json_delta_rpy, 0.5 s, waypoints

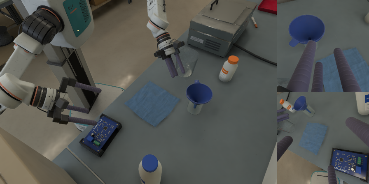R 447 -517 282, 71 35 -62, 51 -86 9, 116. L 705 -197 195, 53 -58 -62, -59 -78 22, 42. Camera 737 -787 803, -23 57 -79, 95 29 -7

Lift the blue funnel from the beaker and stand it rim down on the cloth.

{"right": {"position": {"x": -0.5, "y": 0.7, "z": 0.4}, "rotation": {"roll": 0.0, "pitch": -0.1, "yaw": 0.0}}, "left": {"position": {"x": 68.3, "y": -69.7, "z": -71.2}, "rotation": {"roll": -2.1, "pitch": 2.5, "yaw": 4.4}}}
